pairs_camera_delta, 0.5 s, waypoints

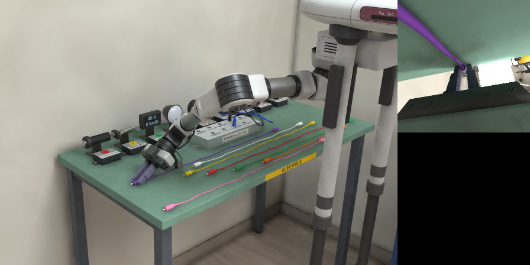R -195 152 1564, -60 73 -31, 68 28 -67, 15. Base. Camera 732, 1 -93 -37

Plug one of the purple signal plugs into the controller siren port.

position x=+0 y=-21 z=-5 rotation rx=+0.2 ry=+0.4 rz=+0.1 grip=-15 | base forward=+0 left=+0 turn_left=+0.0
